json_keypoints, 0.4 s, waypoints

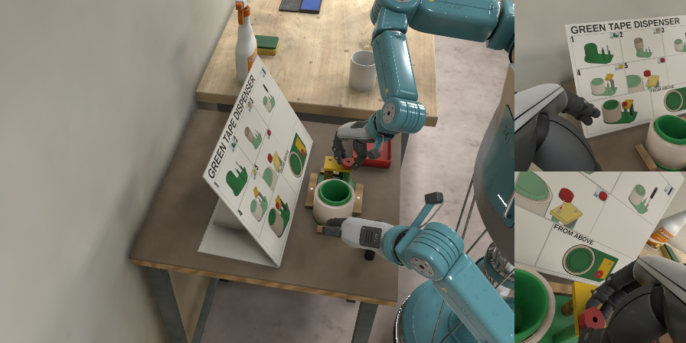R 457 -94 106, 0 0 -100, 67 -74 0, 21, tips 15 29 124, 25 64 126, 6 65 125. L 475 164 177, -12 -61 -78, -98 20 0, 96, tips 15 12 123, 21 -106 124, 4 -106 125. Base. Camera 653 776 989, 2 -69 -72, -100 0 -3
{"right": {"points": [457.5, -94.4, 225.6, 443.7, -79.2, 105.6, 471.1, -109.2, 105.6], "thumb": [15.0, 28.6, 124.3], "index": [24.6, 63.8, 126.2], "middle": [5.8, 64.7, 124.7]}, "left": {"points": [489.6, 236.6, 271.2, 418.0, 175.1, 177.0, 531.7, 152.0, 177.2], "thumb": [15.4, 11.8, 123.1], "index": [21.0, -105.6, 124.2], "middle": [4.1, -106.2, 125.3]}, "base": [0.0, 0.0, 0.000]}

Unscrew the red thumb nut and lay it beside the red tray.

{"right": {"points": [457.4, -94.6, 225.5, 444.6, -92.1, 105.6, 469.9, -97.1, 105.5], "thumb": [17.2, 45.1, 119.8], "index": [22.4, 54.0, 123.9], "middle": [5.8, 58.2, 122.7]}, "left": {"points": [489.8, 237.1, 270.4, 417.7, 175.3, 176.9, 531.2, 151.4, 177.1], "thumb": [15.5, 12.0, 123.0], "index": [20.8, -105.2, 124.3], "middle": [4.0, -106.4, 125.3]}}
